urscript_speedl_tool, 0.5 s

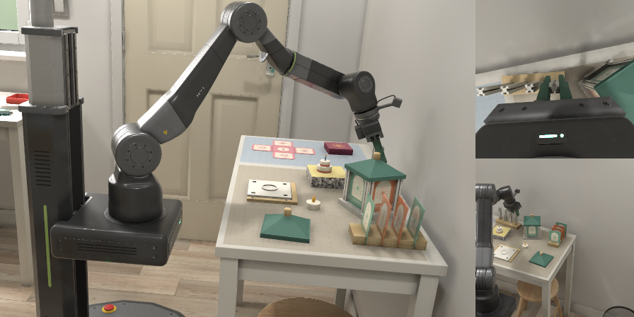R 440 415 1375, 42 90 -8, -18 0 -98, 15. Base. Camera 517, 2 30 95, 100 -6 0

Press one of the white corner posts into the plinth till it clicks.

speedl(in_tool([-0.059, 0.082, -0.192, 0.02, 0.00, -0.05]), a=5)
rq_move(255)
set_base([0.000, 0.000, 0.000])
